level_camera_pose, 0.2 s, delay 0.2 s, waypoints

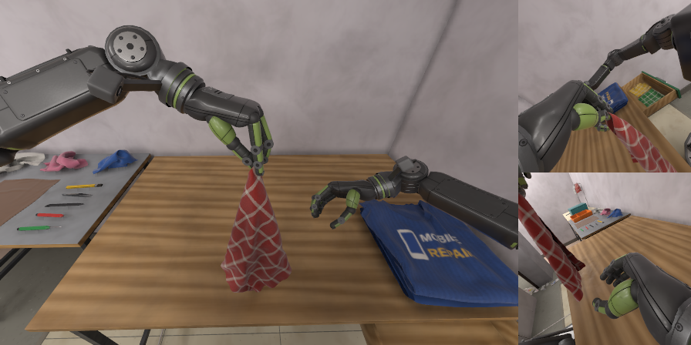R 165 386 329, -58 58 -57, -72 -4 69, 36, tips 15 22 124, 21 73 125, 4 73 126, -13 73 122, -28 75 109. L -8 186 266, 33 93 -15, -93 35 10, 0, tips 15 -49 124, 23 -55 127, 2 -49 124, -13 -47 122, -28 -49 109. Base. Head 0 36. Camera 1365, 0 60 80, 100 0 0
R541597332442558443428496569036t500500500i500500500m500500500r500500500l500500500 L498546317533593485407535510000t500500500i500500500m500500500r500500500l500500500 B500500500 E500500

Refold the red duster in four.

R539597332441556441428498570036 L498546315528594480412533533000t506461476i496528486m502509495l500499500 E500501
